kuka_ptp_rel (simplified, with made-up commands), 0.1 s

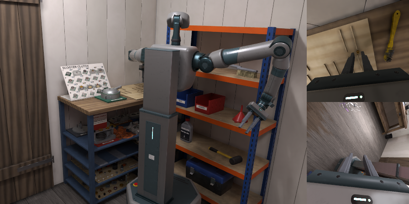R joints 11 112 -77 124 -72 62 -34, 16 -529 899, -64 30 -71, -31 74 60, 42. L joints 79 56 -83 44 -93 84 59, 654 680 923, 0 0 -100, 95 -32 0, 27. Torso joints 747. Base. Camera -1514 -884 1470, 80 53 -28, 56 -82 4

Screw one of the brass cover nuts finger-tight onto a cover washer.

R: GRIP(42.6)
L: PTP_REL {A1 -0.60, A2 -0.27, A3 0.05, A4 -0.45, A5 0.09, A6 -0.58, A7 -0.19}
